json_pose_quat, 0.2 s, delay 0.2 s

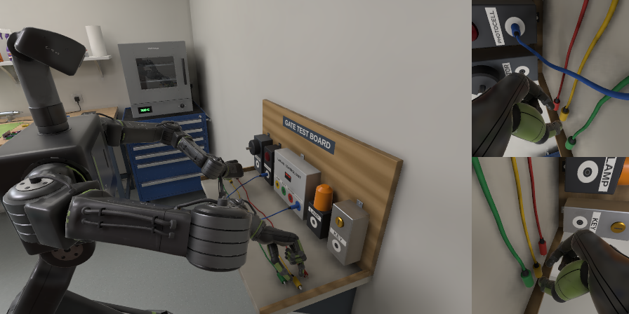R 525 -286 29, 7 -76 -64, 100 8 2, 9, tips 15 30 124, 16 64 125, 6 44 74, -10 40 66, -21 39 59. L 528 257 30, 2 77 -64, -100 2 -1, 10, tips 15 -29 125, 15 -65 126, 6 -43 74, -10 -40 66, -22 -40 59. Base. Camera 250 -684 585, 28 86 -42, 94 -33 -4
{"right": {"position": [0.525, -0.286, 0.029], "rotation": [0.317, 0.616, 0.664, -0.281], "gripper": 0.009, "thumb": [0.015, 0.030, 0.124], "index": [0.016, 0.064, 0.125], "middle": [0.006, 0.044, 0.074], "ring": [-0.010, 0.040, 0.066], "little": [-0.021, 0.039, 0.059]}, "left": {"position": [0.528, 0.257, 0.030], "rotation": [0.309, -0.634, 0.645, 0.295], "gripper": 0.010, "thumb": [0.015, -0.029, 0.125], "index": [0.015, -0.065, 0.126], "middle": [0.006, -0.043, 0.074], "ring": [-0.010, -0.040, 0.066], "little": [-0.022, -0.040, 0.059]}, "base": [0.000, 0.000, 0.000]}

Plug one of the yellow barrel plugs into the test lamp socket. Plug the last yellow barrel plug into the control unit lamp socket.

{"right": {"position": [0.524, -0.284, 0.011], "rotation": [0.316, 0.619, 0.662, -0.282], "gripper": 0.008, "thumb": [0.015, 0.029, 0.125], "index": [0.015, 0.064, 0.126], "little": [-0.021, 0.039, 0.060]}, "left": {"position": [0.526, 0.258, 0.011], "rotation": [0.311, -0.629, 0.650, 0.292], "gripper": 0.009, "index": [0.015, -0.063, 0.126], "middle": [0.006, -0.043, 0.073], "little": [-0.021, -0.040, 0.059]}}
